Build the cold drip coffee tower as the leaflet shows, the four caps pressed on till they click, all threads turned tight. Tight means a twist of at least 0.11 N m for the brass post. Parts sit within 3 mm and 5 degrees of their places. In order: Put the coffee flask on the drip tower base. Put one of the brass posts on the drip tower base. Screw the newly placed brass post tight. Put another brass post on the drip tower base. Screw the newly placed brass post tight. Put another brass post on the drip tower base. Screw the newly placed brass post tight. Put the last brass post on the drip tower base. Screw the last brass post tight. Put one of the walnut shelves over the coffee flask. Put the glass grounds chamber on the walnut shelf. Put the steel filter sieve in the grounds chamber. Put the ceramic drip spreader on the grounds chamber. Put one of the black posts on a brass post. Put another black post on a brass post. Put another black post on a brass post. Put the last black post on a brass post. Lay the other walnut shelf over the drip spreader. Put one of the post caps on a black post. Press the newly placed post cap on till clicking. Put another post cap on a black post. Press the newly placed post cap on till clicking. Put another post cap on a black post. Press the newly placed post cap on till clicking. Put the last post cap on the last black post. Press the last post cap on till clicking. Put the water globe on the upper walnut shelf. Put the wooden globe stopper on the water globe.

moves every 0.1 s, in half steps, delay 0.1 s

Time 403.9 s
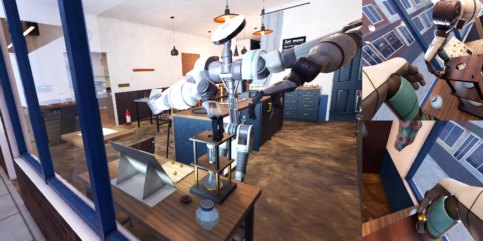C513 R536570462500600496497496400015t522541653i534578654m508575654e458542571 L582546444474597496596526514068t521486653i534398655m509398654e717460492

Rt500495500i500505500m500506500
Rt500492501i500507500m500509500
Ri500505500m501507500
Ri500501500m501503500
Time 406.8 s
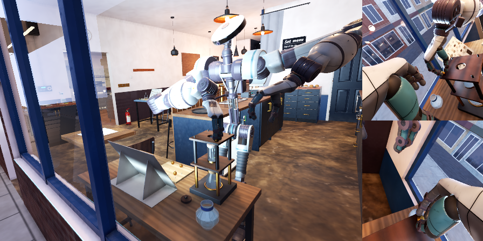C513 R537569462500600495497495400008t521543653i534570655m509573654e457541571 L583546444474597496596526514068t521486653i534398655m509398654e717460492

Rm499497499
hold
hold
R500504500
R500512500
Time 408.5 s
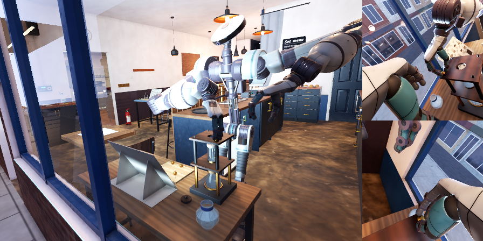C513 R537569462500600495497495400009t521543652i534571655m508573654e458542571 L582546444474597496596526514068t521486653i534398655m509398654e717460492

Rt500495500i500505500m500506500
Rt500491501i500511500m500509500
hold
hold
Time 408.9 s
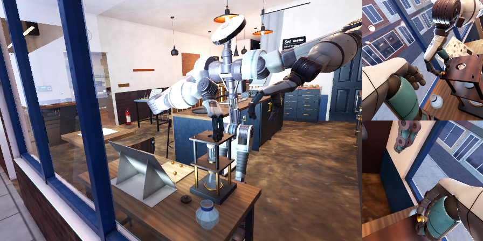C513 R537569462500600495497495400023t521536653i534579655m508581654e458542571 L582546444474597496596526514068t521486653i534398655m509398654e717460492

Rm501501501
R500488500t501498501i500502500m501502501
R499462502t501494500i500505499m500505500e494476492
R492446514t500493500i500507500m500506500e485466500
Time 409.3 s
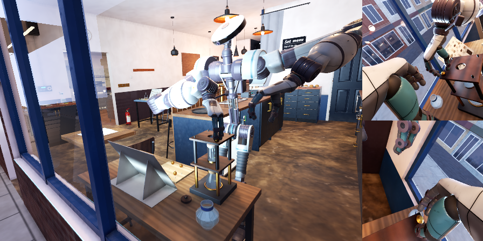C513 R537567462500600495497495400031t521532653i534584655m509584655e458541571 L582546444474597496596526514068t521486653i534398655m509398654e717460492

R482444536m500505500e474470520
R469460560500498500500t500497500e462482546 L499502502
R457480579500494500500e452494570
R452498592e451500588
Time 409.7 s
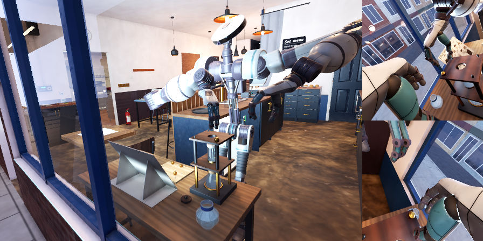C513 R532556471500600495498495400043t521526653i534590655m509590655e452535575 L583546444474597496596526514068t521486653i534398655m509398654e717460492

R453502595502496499500
R453502593502494501500
R453514593502494501500
R454524591502494499500
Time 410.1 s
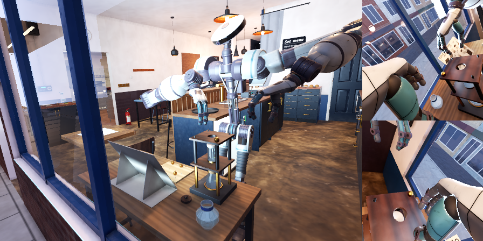C513 R522557491500600494503494400044t521526653i534590655m509590655e442535596 L582546444474597496596526514068t521486653i534398655m509398654e717460492

R455532587e472498617
R458544586502496501500e478498618
R459554580502496501500
R463564575502496499500
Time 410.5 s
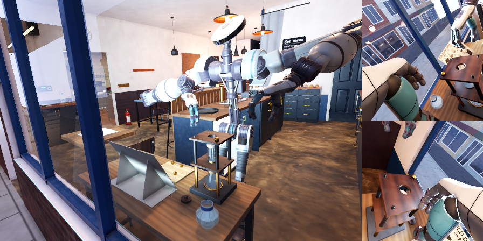C513 R511566513500600495506495400044t521526653i534590655m509590655e436536628 L582546444474597496596526514068t521486653i534398655m509398654e717460492

R465570567502496499500
R468576564502496501500
R468580562500496500500
R469580560500496500500
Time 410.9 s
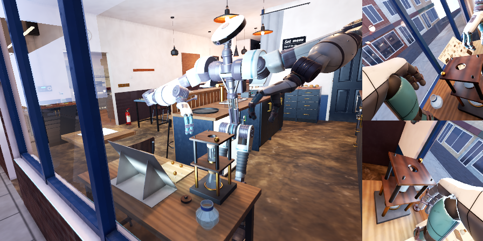C513 R504582527500600495509495401044t521526653i534590655m509590655e438537652 L582546444474597496596526514068t521486653i534398655m509398654e717460492

R471580560e513486589
R471580560500498500500
R469578560500496500500
R469582558
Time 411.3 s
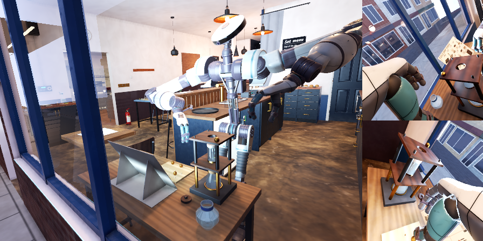C513 R499597538500600495511495401044t521526653i534590655m509590655e440535666 L582546444474597496596526514068t521486653i534398655m509398654e717460492

R472584555500496500500
R476588547
R482592536
R487596525
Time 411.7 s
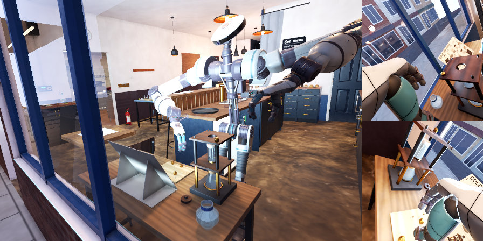C513 R493616550500600495514495401044t521526653i534590655m509590655e444533679 L582546444474597496596526514068t521486653i534398655m509398654e717460492

R492596514
R496582505500498500500e507530490
R499560502
R500534500
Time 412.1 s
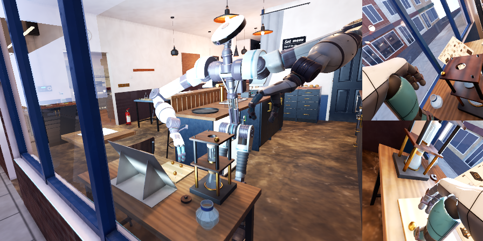C513 R492636552501600495515495401044t521526653i534590655m509590655e447540679 L582546444474597496596526514068t521486653i534398655m509398654e717460492

R500514500
hold
hold
hold
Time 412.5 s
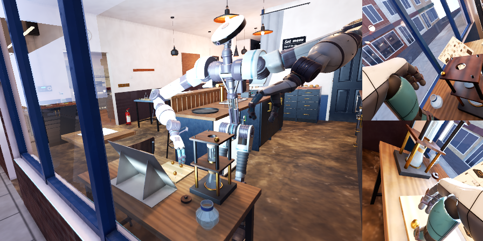C513 R492638552501600495515495401044t521526653i534590655m509590655e448541679 L583546444474597496596526514068t521486653i534398655m509398654e717460492

R499518502
R499536504t500503500i500497500m500498500
R499540502t500506500i500494500m500495500
R500532500m500495500
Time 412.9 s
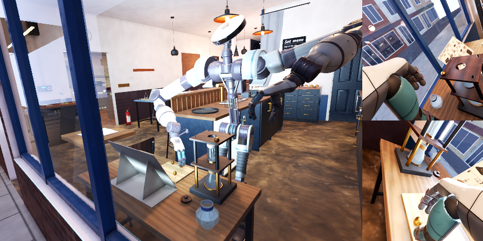C513 R492644553501600495515495401039t521528653i534587655m509588655e449544679 L582546444474597496596526514068t521486653i534398655m509398654e717460492

R500520500i500498499m500498499
Rt501509498i499495499m500496499
Rt500501500i500499500m500499500
Rt500504499i500497500m500497500
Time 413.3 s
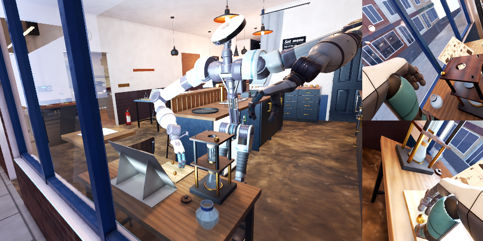C513 R492647553501600495515495401028t522535652i533583654m509584654e449545678 L583546444474597496596526514068t521486653i534398655m509398654e717460492

Rt500509498i499494499m500494499
Rt501518495i499489497m499490497
Rt502519495i499490498m499491497
Ri499490498m500493498
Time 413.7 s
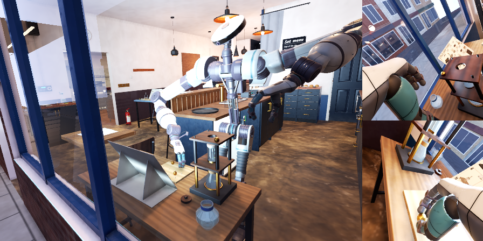C513 R492647553501600495515495401014t522543651i533578653m509577652e449546678 L582546444474597496596526514068t521486653i534398655m509398654e717460492

Rt501511497i499491498m500495499
Rt501507498i499492498m500496499
hold
Rt501509498i499492498m500495499
